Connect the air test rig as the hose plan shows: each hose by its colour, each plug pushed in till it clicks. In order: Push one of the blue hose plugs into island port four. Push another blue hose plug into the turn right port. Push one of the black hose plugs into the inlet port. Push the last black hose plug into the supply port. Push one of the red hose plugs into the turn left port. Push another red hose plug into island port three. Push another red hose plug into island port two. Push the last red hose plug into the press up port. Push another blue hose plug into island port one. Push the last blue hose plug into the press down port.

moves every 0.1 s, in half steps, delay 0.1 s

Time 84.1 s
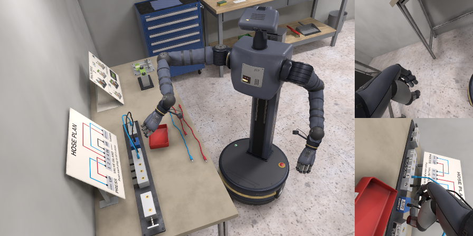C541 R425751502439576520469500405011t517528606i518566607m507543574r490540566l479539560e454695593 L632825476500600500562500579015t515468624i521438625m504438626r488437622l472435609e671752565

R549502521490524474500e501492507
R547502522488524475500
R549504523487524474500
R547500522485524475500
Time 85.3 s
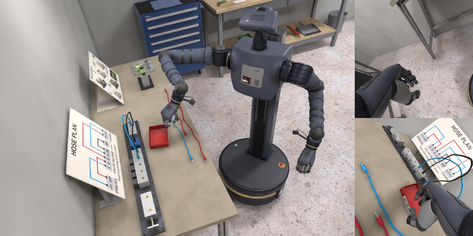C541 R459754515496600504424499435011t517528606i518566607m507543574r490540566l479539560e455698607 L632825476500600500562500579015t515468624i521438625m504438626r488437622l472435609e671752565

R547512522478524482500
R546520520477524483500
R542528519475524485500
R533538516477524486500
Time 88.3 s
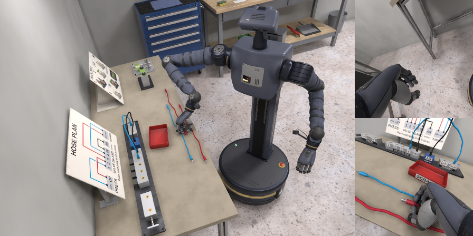C541 R474778519510592462404499472002t517534606i518560608m507543574r490540566l479539559e457711612 L632825476500600500562500579015t515468624i521438625m504438626r488437622l472435609e671752565

Rt501502498i501495498r500500499
Rt502512492i503487492m500500498r500500497l500500498
Rt503521486i505480485m500500497
Rt503522485i504479485m500500497r500500497l501500497
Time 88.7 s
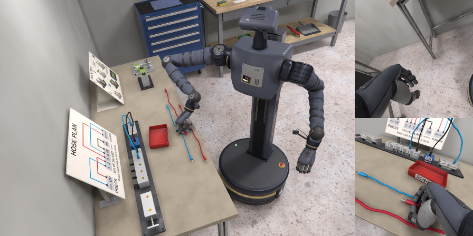C541 R474778519510592462404499473000t518535606i520558607m507543574r490540565l479539559e457711612 L632825476500600500562500579015t515468624i521438625m504438626r488437622l472435609e671752565

R501500499m500500497r500500497
R501484501501498499500t503522485m500500497l501500498
R500464503504496499500i505479485m500500497r500500497l500500498
R493446498513490505500t503522485m500500497l500500498
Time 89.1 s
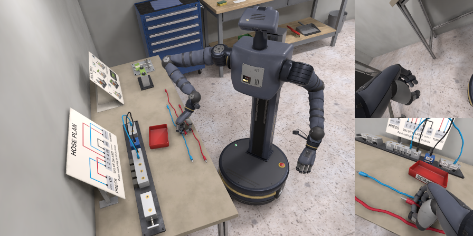C541 R474777519511592463404500472000t518537605i519557607m507543570r490540562l479539556e457710613 L632825476500600500562500579015t515468624i521438625m504438626r488437622l472435609e671752565

R488440492521482508500
R479444486526476511500i505478485m500500497r500501497l500501498
R468450483528476513500
R460456480526476511500t503523484i505478484m500500497l500501498e493466474
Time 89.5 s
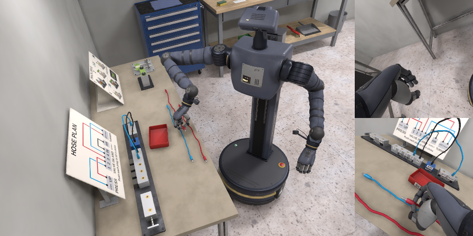C541 R471766518509597477408500461000t518537606i519557607m507543567r490540559l479540554e457705612 L632825476500600500562500579015t515468624i521438625m504438626r488437622l472435609e671752565

R456462478525476512500
R451468477525476515500i505477484m500501498r500501499l500501499
R449474477525478518500
R449476474523478519500
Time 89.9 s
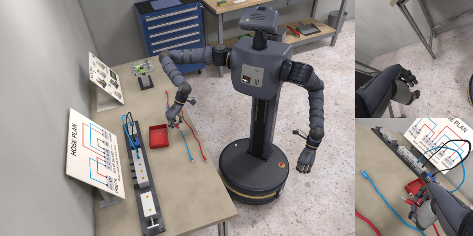C541 R462758515503600497416500445000t518537606i519556608m507543564r490541557l478541552e455699606 L632825476500600500562500579015t515468624i521438625m504438626r488437622l472435609e671752565

R449478474523476519500t503524483i505477482m500501499r499501499l500501499
R447476475520476519500
R447478478519476521500
R447478481519476523500
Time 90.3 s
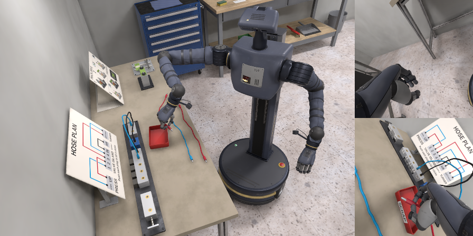C541 R450753510488598513427500432000t518537606i519556608m507545562r490542556l478542551e454695599 L632825476500600500562500579015t515468624i521438625m504438626r488437622l472435609e671752565

R447480486519476523500e501482477
R444482492517478522500
R442482499516478523500
R442486507516476526500
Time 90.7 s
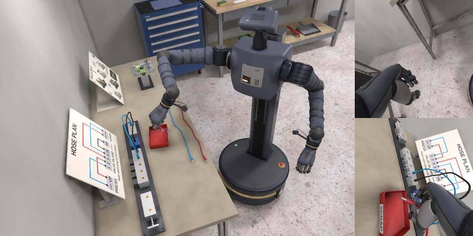C541 R436747507467591524442500419000t518537606i519556608m507545562r490542556l478542551e454692595 L632825476500600500562500579015t515468624i521438625m504438626r488437622l472435609e671752565

R443490515515476525500
R445494523513476526500
R448494526512476527500
R449498530512476527500
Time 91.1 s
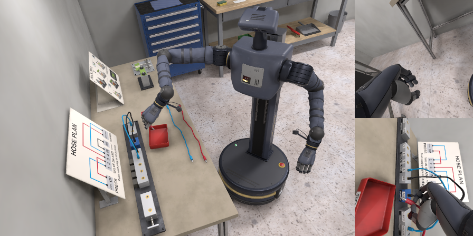C541 R424745510449582526455500411000t518537606i519556608m507545562r490542556l478542551e454692599 L632825476500600500562500579015t515468624i521438625m504438626r488437622l472435609e671752565

R449498530509476527500e505502544
R449502530509476527500
R448504529507478529500
R448514526507478529500
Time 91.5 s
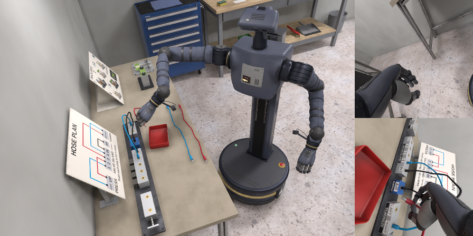C541 R412744516429568521472500404000t518537606i519556608m507545562r490542556l478542551e455693608 L632825476500600500562500579015t515468624i521438625m504438626r488437622l472435609e671752565

R447518522504476529500
R448526518502476528500
R453530514503478527500
R461532508503484519500
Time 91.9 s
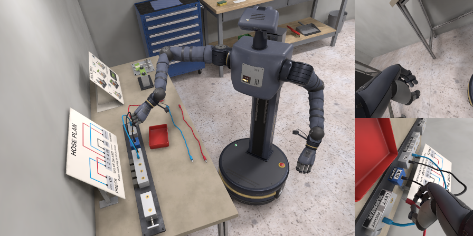C541 R400747521414550510488499401000t518537606i519556608m507545562r490542556l478542551e457697615 L632825476500600500562500579015t515468624i521438625m504438626r488437622l472435609e671752565

R470528503501492510500
R483516499
R493506498
hold
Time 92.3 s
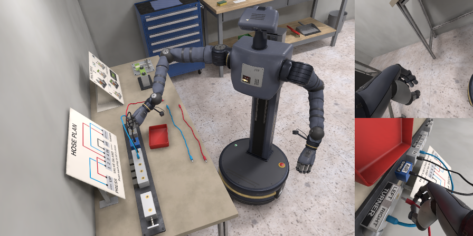C541 R393753522409542504496500400000t518537606i519556608m507545562r490542556l478542551e457700615 L632825476500600500562500579015t515468624i521438625m504438626r488437622l472435609e671752565

hold
hold
R499506499
R497514500
R499516499
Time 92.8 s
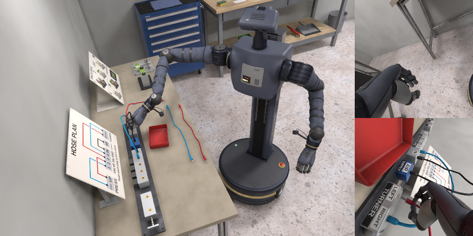C541 R393753521409542504496500400000t518537606i519556608m507545562r490542556l478542551e457700615 L632825476500600500562500579015t515468624i521438625m504438626r488437622l472435609e671752565

R500514500
R503510500500500494500
R507504499499498490500
R510506499499498487500
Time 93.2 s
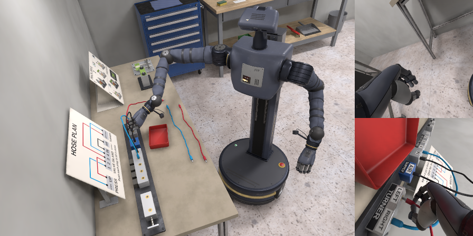C541 R393756521410543504496500400000t518537606i519556608m507545562r490542556l478542551e457701614 L632825476500600500562500579015t515468624i521438625m504438626r488437622l472435609e671752565

R510506499499498487500
R509506498
R506506497502500496500
hold
